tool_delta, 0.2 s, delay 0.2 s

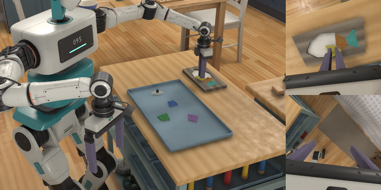R -122 808 968, 0 100 0, -54 0 -84, 128. L 301 995 1851, 0 100 1, 26 1 -96, 12. Base. Camera 1032, -1 52 86, 100 1 0

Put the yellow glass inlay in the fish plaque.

R500500500 L500501504500500500488 B500500500
